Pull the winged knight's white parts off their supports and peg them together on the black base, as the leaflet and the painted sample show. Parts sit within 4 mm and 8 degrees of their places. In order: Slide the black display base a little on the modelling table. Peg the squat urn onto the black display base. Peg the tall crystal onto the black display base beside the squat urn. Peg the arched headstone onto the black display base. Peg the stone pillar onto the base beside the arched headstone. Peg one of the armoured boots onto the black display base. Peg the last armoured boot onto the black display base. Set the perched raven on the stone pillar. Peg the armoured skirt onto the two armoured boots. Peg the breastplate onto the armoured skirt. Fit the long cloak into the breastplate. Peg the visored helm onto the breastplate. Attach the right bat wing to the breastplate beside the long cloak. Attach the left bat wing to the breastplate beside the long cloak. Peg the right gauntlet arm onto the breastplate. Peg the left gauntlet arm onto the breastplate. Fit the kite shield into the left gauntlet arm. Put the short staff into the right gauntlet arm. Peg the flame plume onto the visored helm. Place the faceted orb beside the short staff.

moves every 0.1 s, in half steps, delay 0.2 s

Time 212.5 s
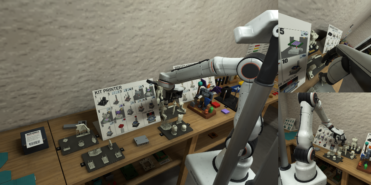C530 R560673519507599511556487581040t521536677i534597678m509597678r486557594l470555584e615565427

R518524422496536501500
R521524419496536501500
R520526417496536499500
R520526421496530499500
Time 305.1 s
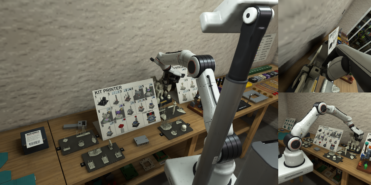C530 R567671584499599513580493559001t522550676i523581678m509564589r486562579l469560572e575580458

R501500497
R503500497
R503502497
hold
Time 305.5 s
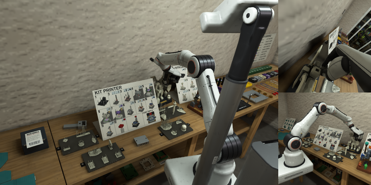C530 R567671584499599513580493559001t522550676i523581678m509564589r486562579l469560572e575580458

hold
hold
hold
R502502499
hold
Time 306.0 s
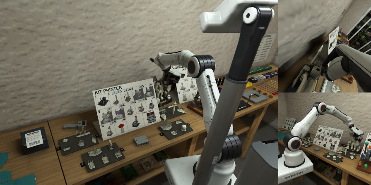C530 R567671584499599513580493559001t522550676i523581678m509564589r486562579l469560572e575580458

R501502497t501509497
Ri501493498
Rt501508498
R500498500
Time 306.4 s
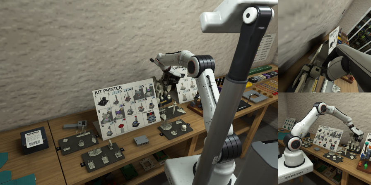C530 R567672584499599513580493559001t522550676i523581678m509564589r486562579l469560572e575580458

hold
hold
R501500497
R501504497
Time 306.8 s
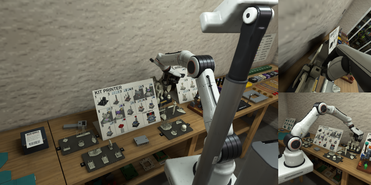C530 R567672584499599513580493559001t522550676i523581679m509564589r486562579l469560572e575580458

R501508497
R502508499
R502504499
hold
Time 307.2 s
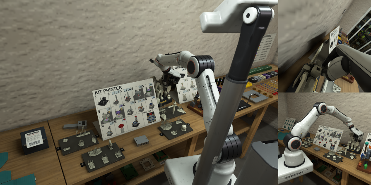C530 R567674584499599513580493559001t522550676i523581679m509564589r486562579l469560572e575581459

Rt502510497i502491497
Rt502512496i502489496
Rt501509497i501491497
Rt500503499i500497499
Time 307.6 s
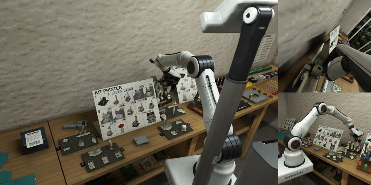C530 R567674584499599513580493559000t522551676i523581678m509564589r486562579l469560572e575581459

R502498499t500499500i500501500
Rt500498500i500502500
Rt500498500i500502500
Rt500498500i499502500
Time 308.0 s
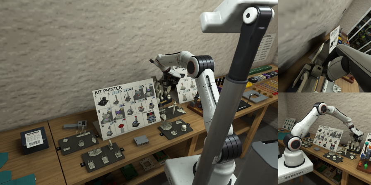C530 R567674584499599513580493559003t522549676i523582678m509564589r486562579l469560572e575581459

Rt500494500i499507500m500499502r500499502l500499502
Rt500491501i499508500m500500503l501496504
Rm500498510r500497508l501498505
Rt500498500m500499506r500498505l501498508
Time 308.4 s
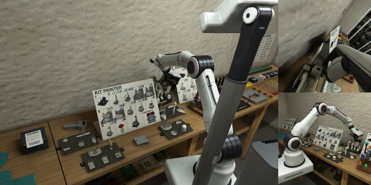C530 R567674584499599513580493559012t521543676i522589678m510563590r486561581l469558574e575581459

Rt500502500m499499510r500498509l501499507
R499494498m499500507r500499507l501499505
R499476498m499500507r500498504
R501456497t500498500i500501500r500500503l500500502
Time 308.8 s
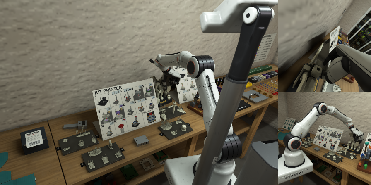C530 R567674584499599513580493559014t521541677i522592678m509561602r486557591l470556582e575581459

R503450490500494500500t500495500i500504500
R505456484500484500500
R506472475500474500500
R507490470499466498500
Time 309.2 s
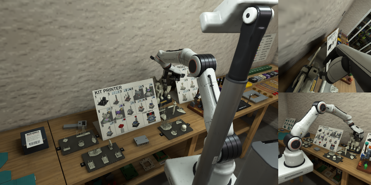C530 R567664583498599513577493564019t521538677i522595678m509562605r486557594l469556584e577576454

R508500468499464498500
R509500470502464499500
R507500470502464499500
R505502471499462498500
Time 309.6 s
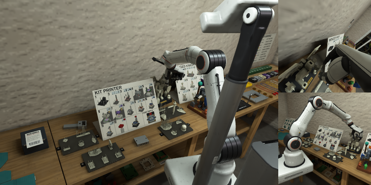C530 R568664576497599512554491583021t521537677i522595678m509562605r486557594l469556584e582568445

R506502475499462498500
R508502474500464500500
R506500475500464500500
R504500475500464500500
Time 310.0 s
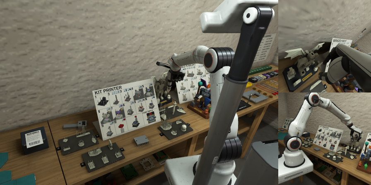C530 R569664571496599511532491594021t521537677i522595678m509562605r486557594l469556584e587564438

R505502477500466500500
R506502479500468500500
R506500481500470500500
R505500484500472500500
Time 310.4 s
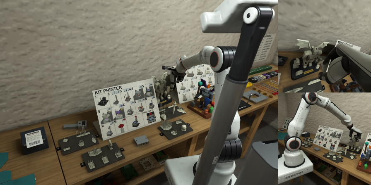C530 R570665566495599510507490599021t521537677i522595678m509562605r486557594l469556584e590561434

R505502484500474500500
R504502482500472500500
R504500482500472500500
R502500482500470500500
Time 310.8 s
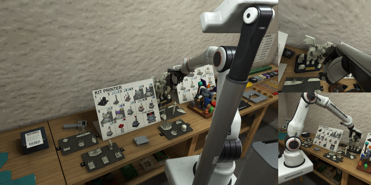C530 R571666562494599510483490598021t521537677i522595678m509562605r486557594l469556584e592561432

R504502480499466498500
R503502478499464498500
R503500478498464501500
R503500478498462501500
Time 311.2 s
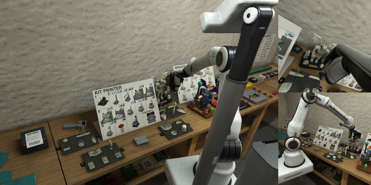C530 R572667558495600508460490591021t521537677i522595678m509562605r486557594l469556584e595560432

R505502477500462500500
R504504475500462500500
R504504475497462499500
R504504475497462499500m499500500
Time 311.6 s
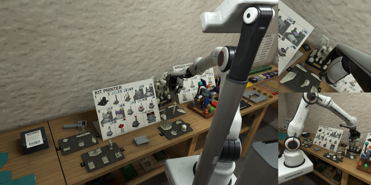C530 R573667554494600507438491578021t521537677i522595678m509562605r486557594l469556584e597561434

R504504473497462499500
R505506471497462499500
R506506473497462499500i500501500
R505506471497462499500
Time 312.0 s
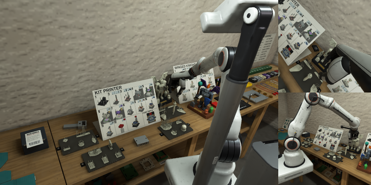C530 R573668549494600505419493558021t521537677i522595679m508562605r486557594l469556584e599563437

R506508468497464499500
R505510466497466499500i500501500m499500500
R506510468497472499500
R506512473497480497500
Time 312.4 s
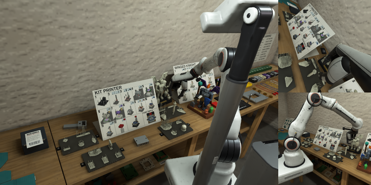C530 R574670543495600504406494534021t521537677i523596679m508562605r486557594l469556584e600565441

R504508482497490499500i500500499m499500500
hold
Ri501501500m499500500
Rm499500500
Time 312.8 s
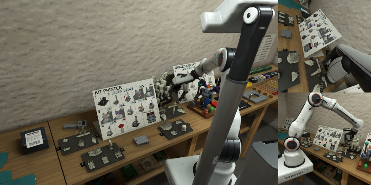C530 R575672539495600503403494525021t521537677i524595678m507562606r486557594l469556584e601565442

R499504498i501501501m499500500
R499518498m499500500
R501534497m499500500
R501546497m499500500
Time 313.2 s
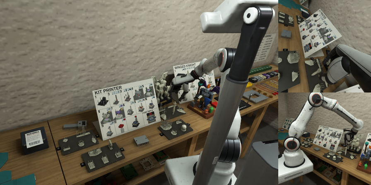C530 R575675539495600502403495525021t521537677i525596679m506562606r486557594l469556584e601566443

R501550497m499500500
R501544497m499500500
R501532497m499500500
R501514497i500500499m499500500
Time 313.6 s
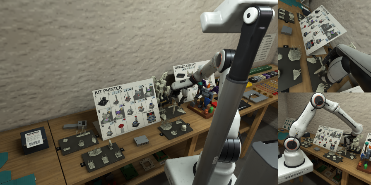C530 R575684539495600502403495525021t521537677i526596679m505562606r486557594l469556584e601569447

Rm498500500
Ri501501500
R499498498t500502500i500503500m499500500
Rt500506500i500499500m499500500
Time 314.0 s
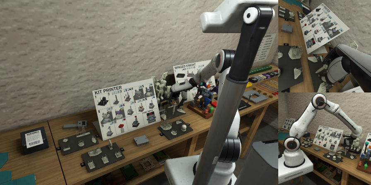C530 R575686539495600502403495525021t521537677i527596678m504562605r486557594l469556584e601569448

Ri500499500
Rt500506500i500499500m499500500
Rt500505500i500499500
Rt500505500i500499500m499500500
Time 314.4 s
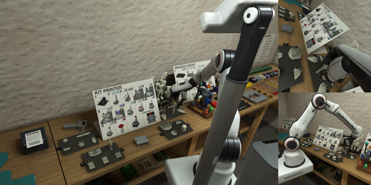C530 R575686539495600502403495525015t522543677i528596678m503562605r486557594l469556584e601569448

Rt500505500m498500500
Rt499505500i500499500
Rt499505500
Rt500505500
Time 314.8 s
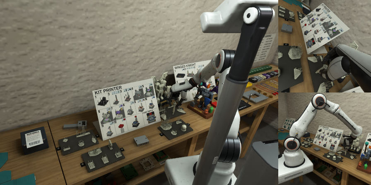C530 R575686539495600502403495525008t521549677i529595678m502562605r486557594l469556584e601569448

Rt500501499i500503499
Rt501506498i501498499m499500499r500500498l501500499
Rt501511496i501491497m499500496r499500496l501501496
Rt500501501i499504501m499500501r499499500l501500501
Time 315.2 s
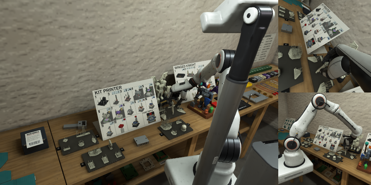C530 R575686539495600502403495525004t522554676i530596678m502561605r486558594l470556584e601569448

Rt499498501i498505501
Rt499497502i499505501m500501503l500499502
Rt500502500i499501500
Rt500503500i499501500
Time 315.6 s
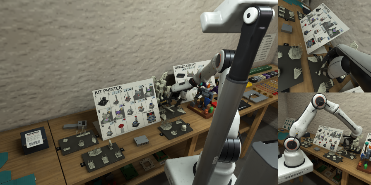C530 R575686539495600502403495525002t521556676i530598678m501561605r485557594l470555585e601569448

Rt500503500
Ri499501500
Ri499505500
Rt500504498i500499499m500500499r500500498l501501499
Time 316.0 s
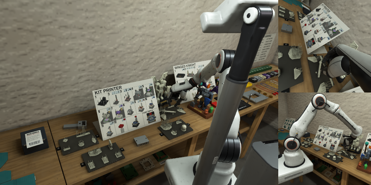C530 R575686539495600502403495525000t521559676i530600678m501561605r485557594l469555585e601569448

Rt500498500i500505500m499500500r500500499l501500500
Rt500499500i500501500r499500500
Ri499501500r500500501
Rt500500501i499500500m500501501
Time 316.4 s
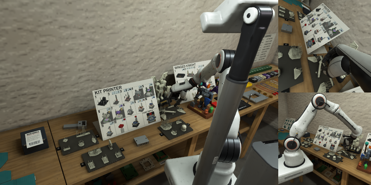C530 R575686539495600502403495525002t521560676i530604678m501561605r485557594l469555584e601569448

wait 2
Ri499500500
Ri499504500r499500500
Rt501506497i500497499m500500498r499500498l501501499
Rt502513495i501490498m501499495r499500496l501500496
Rt501515494i501485498r500500496l501501496
Rm500499495r500500496l501501496
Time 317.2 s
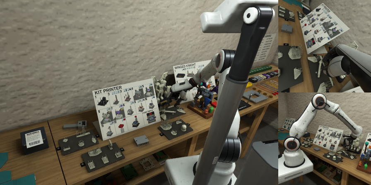C530 R575686539495600502403495525000t523569673i530599677m502561602r484557591l469556582e601569448

Rt500505498i498495499m500499495r500501496l501501496
Rt500502500i497498500m500500495r500501496
Rt499485506i496508502m500501507r500500506l501499506
Ri497505502
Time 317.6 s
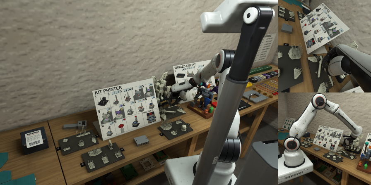C530 R575686539495600502403495525000t522575671i528593676m502560597r485557587l469557578e601569448

hold
Ri498499500
hold
Rm499502502
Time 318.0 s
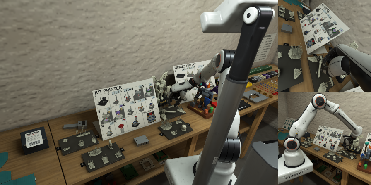C530 R575686539495600502403495525000t522560677i528604678m501560604r485557594l470556585e601569448

Ri499498500
Ri499502500r501500500
Rt500506498i499495499m500502500r501500498l501500498
Rt499499500i498499500m500502502r501500500l501500500
hold
Rt500497501i499498500r500500501
Rr499500500
hold
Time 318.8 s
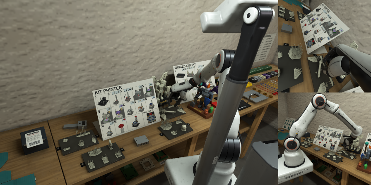C530 R575686539495600502403495525001t521560677i528603678m502561604r485557594l470556585e601569448

Ri498497499
hold
Ri499498500
Rt500504498i499498499m500501501r500500498l500500499
Rt501511496i500491498m500501497r500500496l501500496
Rt502515494i501485497m500499495r500500496
Rt501509496m499499497
Rt500490502i501495500m499500501r500500501l501500501
Rt499476505i499503502m499501504r500500503l500500503
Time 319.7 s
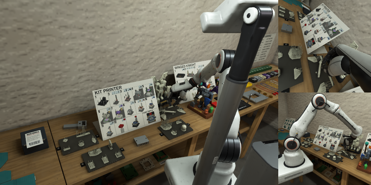C530 R575686539495600502403495525000t523573671i529591676m501560599r485557590l470556581e601569448

Rt499466504i499505502m499500504
Rt499475502m500500503r500500502l501500502
Rl501500501
hold
